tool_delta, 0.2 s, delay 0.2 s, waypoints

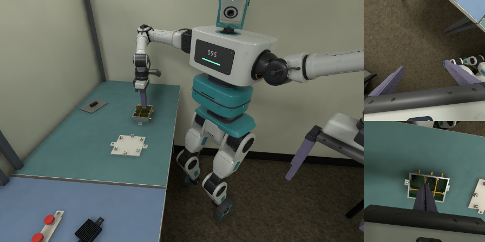R -182 547 883, 0 100 0, -5 0 -100, 2. L 314 328 213, 0 100 0, -64 0 77, 128. Base. Camera 608, 3 59 81, 100 -6 0

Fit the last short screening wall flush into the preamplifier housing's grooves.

R500500502500500499498 L500500500 B500500500
